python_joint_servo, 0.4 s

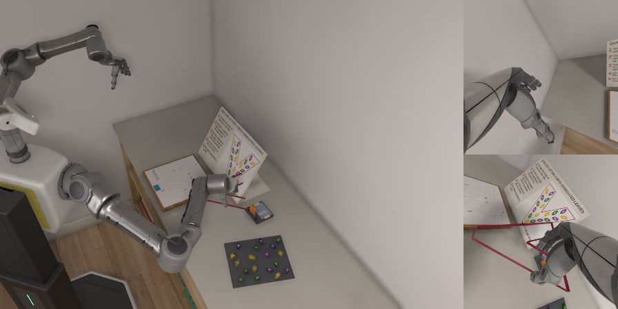R joints -34 70 26 118 61 -53 16, 413 -644 165, 2 -5 -100, 100 -7 2, 53, tips 13 14 134, 25 84 136, 7 84 135, -11 44 64. L joints 110 34 -70 72 -103 87 -119, 671 -54 493, 0 0 -100, -100 0 0, 104, tips 9 10 133, 25 -112 135, 6 -113 135, -11 -113 131. Torso joints 771. Base. Camera -747 -995 1547, 70 20 -68, 29 -96 1
right.servo_j([-0.598, 1.224, 0.446, 2.059, 1.069, -0.925, 0.277])
right.gripper.move(0.053)
right.move_thumb(0.013, 0.014, 0.134)
right.move_index(0.025, 0.084, 0.136)
right.move_middle(0.007, 0.084, 0.135)
right.move_ring(-0.011, 0.044, 0.064)
left.servo_j([1.911, 0.595, -1.221, 1.249, -1.798, 1.515, -2.078])
left.gripper.move(0.104)
left.move_thumb(0.009, 0.010, 0.133)
left.move_index(0.025, -0.112, 0.135)
left.move_middle(0.006, -0.113, 0.135)
left.move_ring(-0.011, -0.113, 0.131)
torso.move(0.771)
base.move(0.000, 0.000, 0.000)

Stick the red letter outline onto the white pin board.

right.servo_j([-0.412, 1.264, 0.203, 2.116, 1.089, -0.890, 0.226])
right.gripper.move(0.039)
right.move_thumb(0.013, 0.020, 0.133)
right.move_index(0.025, 0.081, 0.135)
right.move_middle(0.007, 0.082, 0.135)
